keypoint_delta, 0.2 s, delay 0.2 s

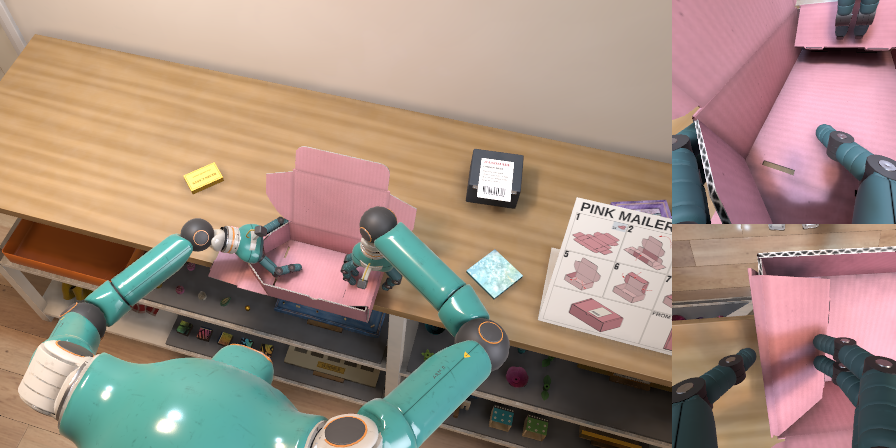R 21 1401 742, -6 100 2, -95 -7 30, 55, tips 0 -36 145, 12 36 146, -12 37 146. L -147 1436 842, 87 49 10, 1 19 -98, 74, tips 0 40 145, 12 -52 146, -12 -50 146. Base. Camera 1459, -3 84 54, 100 4 0

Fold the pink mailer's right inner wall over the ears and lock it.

R477515510532485489560512480t500507499i500492499m500492499 L500509497497507495499502508t500508501i500503501m500500500 B500500500
